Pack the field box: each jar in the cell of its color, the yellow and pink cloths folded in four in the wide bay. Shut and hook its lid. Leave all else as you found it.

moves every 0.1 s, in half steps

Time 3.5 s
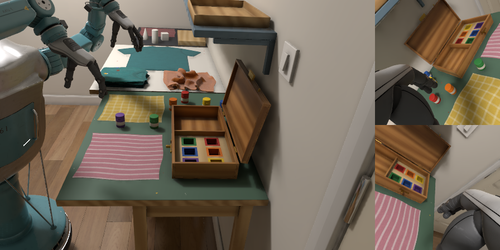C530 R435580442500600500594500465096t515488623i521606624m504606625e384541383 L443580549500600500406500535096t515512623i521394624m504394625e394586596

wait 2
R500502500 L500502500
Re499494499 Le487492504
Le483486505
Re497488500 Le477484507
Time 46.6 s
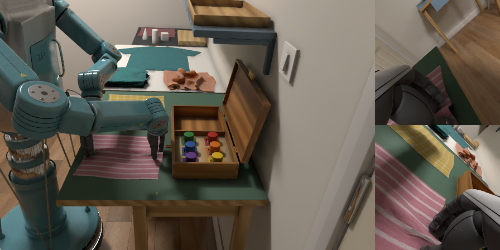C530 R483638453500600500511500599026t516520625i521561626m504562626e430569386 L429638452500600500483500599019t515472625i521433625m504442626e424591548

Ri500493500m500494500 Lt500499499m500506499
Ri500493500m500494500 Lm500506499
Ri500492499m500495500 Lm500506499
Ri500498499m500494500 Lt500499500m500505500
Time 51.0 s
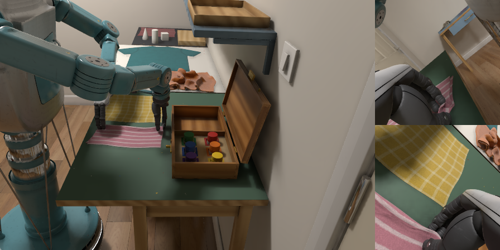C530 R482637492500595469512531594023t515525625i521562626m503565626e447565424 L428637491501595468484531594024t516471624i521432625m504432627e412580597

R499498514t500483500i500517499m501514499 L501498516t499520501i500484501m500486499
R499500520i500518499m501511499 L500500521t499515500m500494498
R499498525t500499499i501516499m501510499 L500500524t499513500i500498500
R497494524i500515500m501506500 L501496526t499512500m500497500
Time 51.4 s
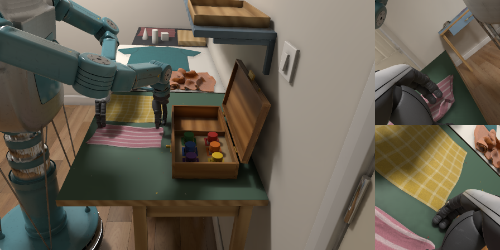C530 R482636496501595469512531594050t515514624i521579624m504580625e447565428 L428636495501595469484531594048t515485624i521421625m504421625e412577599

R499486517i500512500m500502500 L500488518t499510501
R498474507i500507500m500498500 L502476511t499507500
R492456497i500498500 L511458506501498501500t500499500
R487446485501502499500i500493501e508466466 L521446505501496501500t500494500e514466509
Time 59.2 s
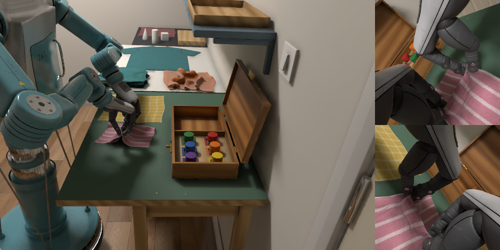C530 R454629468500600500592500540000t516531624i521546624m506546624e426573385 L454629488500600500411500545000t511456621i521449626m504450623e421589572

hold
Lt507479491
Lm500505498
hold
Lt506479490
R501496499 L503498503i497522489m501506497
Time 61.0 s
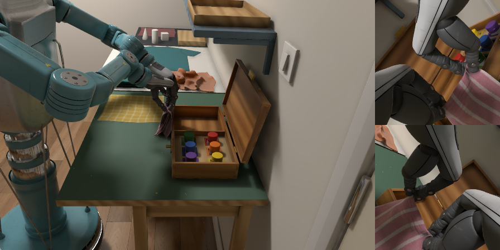C530 R493614486528596501585475547000t516532624i521547625m506546624e441567403 L493614506528596501411525537000t511455622i522450626m505448625e425579580

R600544504503500476500e501528534 L599544511501500475500e503514473
R593548502501500480500e501528537 L592548509501500480500
R585552502499500487500e503522543 L583552509501500489500
R575556500t502529489 L575554508500500494500
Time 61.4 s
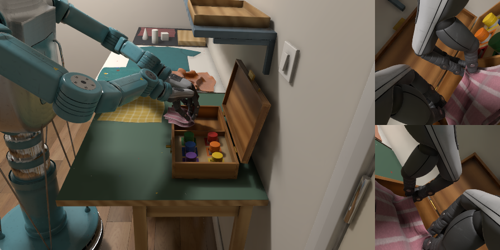C530 R513623487540592502581464546000t516532624i521547625m503545624e442572411 L512623507539592502415536538000t511454622i522450626m505448625e427582573

R564552499 L563552508
R550546498t502527489i498483491m502493496 L549546507t507481491i497520490m500508495
R537536499t501516495i499495497m501502499 L535536506t505494497i499506497m499500498
R527526497t499501499i500512500m500515501 L524524506t504512502i499491500m499494499
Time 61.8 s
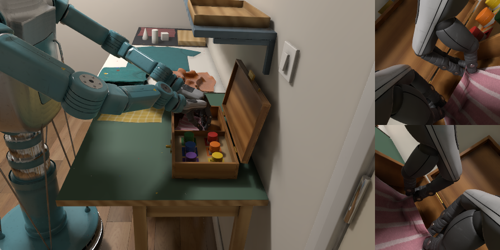C530 R523632488540592502581464547000t516532624i521548625m503546624e442575421 L522632508540591502415537538000t511454622i522450626m505447625e430582564

R519512497t499493501i500519501m501521501 L518510505t504521503i499483500m499489500
R514500498t499490501i500518501m501520501 L514502504t505523503i499482500
R514494504i500513500m502512500 L514496501t503517502i499485499m500488501
R518492502i500505500m501504500 L517492501t501506500i500495499m500493500
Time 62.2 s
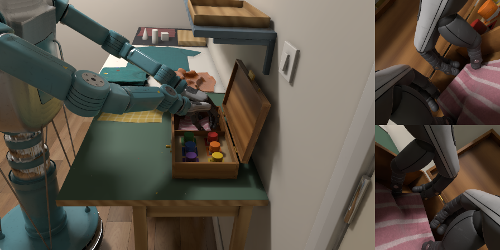C530 R527634488541591502581463546026t515526624i521567626m504568625e442575424 L526634509541591502415537538027t515475624i521432625m504435625e431581561

R520490501t500499500i500501500 L520488501t500499500i500499500m500496500
R516484499 L517486501t499498500i500502501
R506476497 L507480502
R496460493 L498470504i500501500
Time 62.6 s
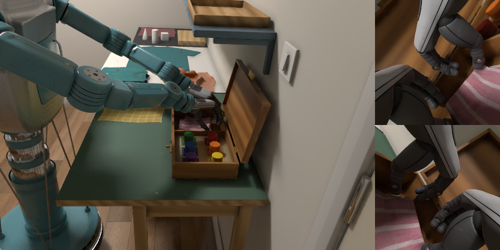C530 R530630487541591502581463546028t515525624i521569626m504569625e444572425 L529631509541591502415537538029t515475624i521431626m504431625e433579560

R488438489e509464457 L492452509
R475430490500496503500t500496500i500504500m500504500e511456450 L486440515501502501500t500504500i500496500m500496500
R453446502497490508500t500494500i500506500m500506500e505460452 L473442521501504504500t500505500i500494500m500494500
R430472515494484514500e502468460 L457456527502510509500t500505500
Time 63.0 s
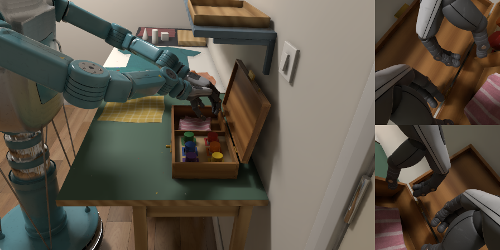C530 R525618486539592502580465549034t515522624i521572626m504572625e445565415 L526620512540592502415536539034t515478624i521429626m504428625e433575569

R411488526493480517500e502472469 L439476536505518514500
R399496531493476519500 L424492541506522519500
R395500532492476521500 L420498542506524522500e477462579
R395500535492476521500 L420502542504526523500e476458572
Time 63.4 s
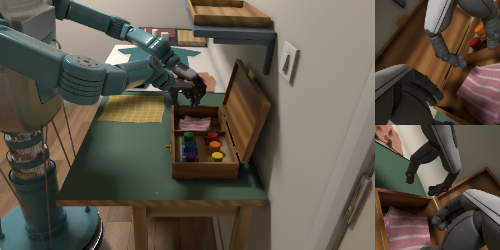C530 R504616492526596503574478563040t515519624i521574626m504575625e446560409 L511616520529596501418524552040t515480624i521426625m504425625e429568586

R396504537492476521500 L421504541504526523500
R397504541493476517500 L429506537506526522500
R400508547494474514500 L442510531506528519500
R401512551497472511500e509498525 L455512527504530513500
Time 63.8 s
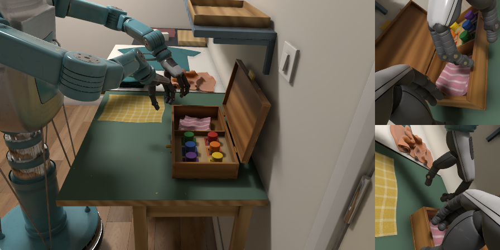C530 R482617501514599501564490576040t515519624i521574626m504575625e446559411 L496618527515599501428511568040t515481624i521426625m504425625e423562597

R403514557497472508500 L463512522502530511500
R406512560498472507500 L468512521502532509500
R407512561498472507500 L471512518501532507500
R408514559498472507500 L472514517501532507500
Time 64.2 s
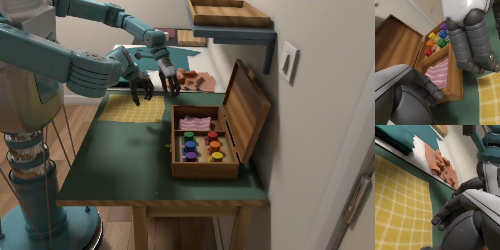C530 R462620513509600501547494588040t515519624i521574626m504575625e448560419 L488620532509600499444506583040t515481624i521426625m504425625e421560601

R408516559498472507500 L474516516503532506500
R408516559498472507500e500510559 L476516516503532506500
R406514560498472507500e499508565 L476516516502534509500
R409514560498474507500e495510566 L475514514501532507500
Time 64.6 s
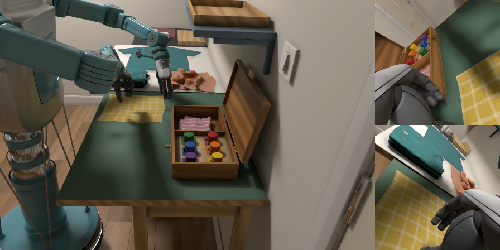C530 R442623526504600501528498596040t515519624i521574626m504575625e448563431 L483623535504600499465502594040t515481624i521426625m504425625e420561601

R415514555497476505500e491512565 L478514512503528506500
R427510547498478504500e490508558 L482510510501524504500
R447508531500484503500e491512538 L490508507501516504500
R471506518500490503500e490518519 L494506505501508501500
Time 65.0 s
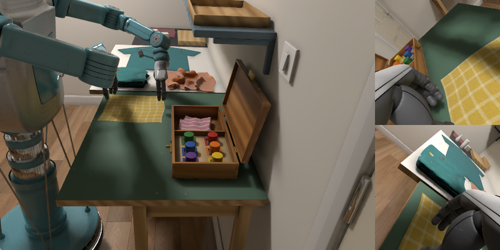C530 R426626535501600500513500599040t515519624i521574626m504575625e446565443 L479626537500600499482501598040t515481624i521426625m504425625e420562601

R488502508
L499500501500502500500
L500500500
hold
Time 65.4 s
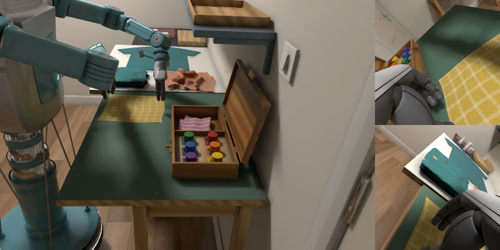C530 R424626536500600500511500599040t515519624i521574626m504575625e445567444 L478626538500600500484500599040t515481624i521426625m504425625e420563601

hold
R500510500 L500510500
R501522501e489528497 L500522500
R501538501e481546493 L500540500
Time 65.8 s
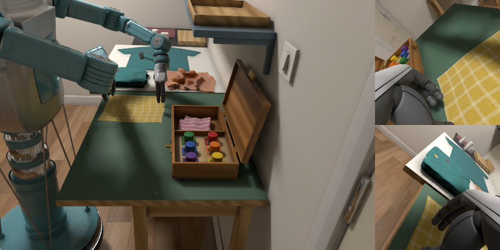C530 R424629537500600500511500599040t515519624i521574626m504575625e444569444 L478629538500600500484500599040t515481624i521426625m504425625e420564600

R503548500 L500548500
R500544500 L499544499
R500532500 L500530500
R500522500 L500522500
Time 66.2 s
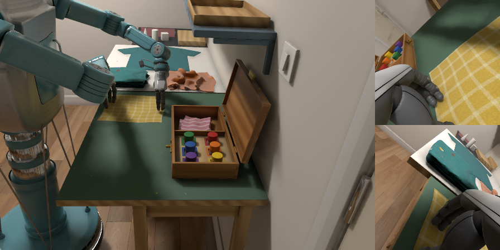C530 R425637537500600500511500599040t515519624i521574626m504575625e441576443 L478637538500600500484500599040t515481624i521426625m504425625e420568598

R500518500 L500516500
L500510500
hold
hold
Rt500506500i501495500m500495500 Lt500494500i500505500m500505500
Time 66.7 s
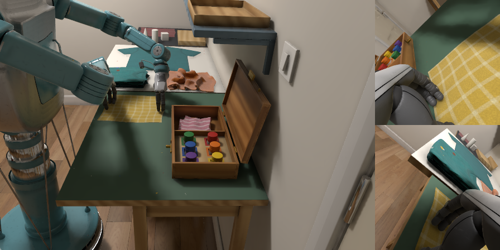C530 R425638537500600500511500599040t515519624i521574625m504574625e440577443 L478638537500600500484500599040t515481624i521426625m504426625e420569597

hold
Ri500494500m500495500
Rt500505500i500494500m500495500 Lt500499500i500505500m500505500
Rt501505500i500494500m500495500 Li500505500m500505500
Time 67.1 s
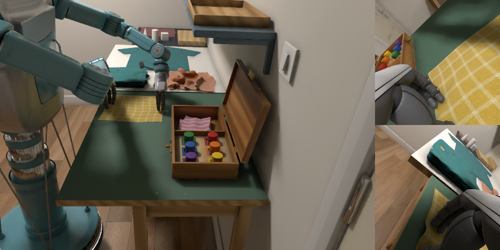C530 R424638537500600500511500599031t515523625i521569626m504568625e440577443 L478638538500600500484500599033t515480625i521432625m504432625e420568597

Rt501505500i500493500m500495500 Li500505500
Rt501506500i500493500m500495500 Li500506500m500505500
Rt500506500i500492499m500495500 Li500506500m500505500
Rt500506500i500492499m500495500 Li500506500m500505500
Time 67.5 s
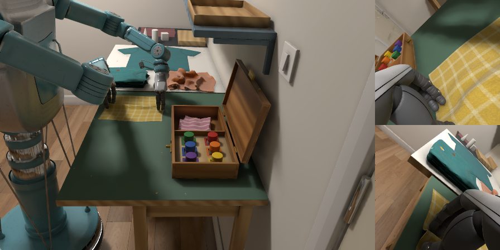C530 R425638537500600500511500599020t515527625i521562626m504562625e440577443 L478638537500600500484500599028t516481625i521437626m504438625e420569597

Rt500506500i500492499m500495500 Li500507500m500505500
Rt500506500i500494500m500495500 Li500507499m500505500
Rt500502499i500495500m500495500 Li500504499m500505500
Ri500494500m500495500 Li500501499m500505500
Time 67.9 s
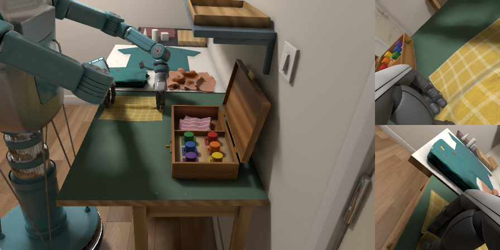C530 R424638537500600500511500599011t515529625i521556626m504556625e440577443 L478638537501600499484501599021t515480625i521442625m504444625e420569597

Ri500494500m500495500 Lm500505500
Ri500493499m500495500 Lm500505500
Ri500493498m500495500 Lm500505500
R500508497m500494499 Lm500505500
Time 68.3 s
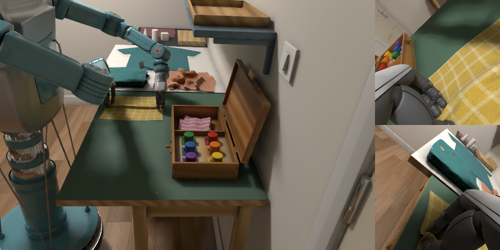C530 R425638537500600500511500599004t515530624i521548625m504550625e440577443 L478638537501600500484500599018t516479625i521442625m504449625e420569597

Rt501510498i499493497m500497498 Lm500505500
Rt502521494i498488495m500495497 Lt500491499i500503500m500501500
Rt503529489i498483491m501493495 Lt501480496i500510497m501503498
Rt504528489i499482491 Lt502469491i499516493m501506496
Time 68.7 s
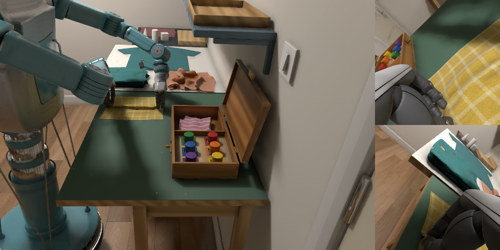C530 R424638537500600500511500599000t514533624i519547624m505547624e440577443 L478638537500600500484500599003t516469623i521448624m505453624e420569597

Rt505528489m501493497 Lt502471490i499517493m501508496
R501504499 L500504503m500508496
R500500500t504528489m499493497 L500498503
R500490500t504529488i497482490m499492496 L500490503t502478491i498513494m500510496e504488504
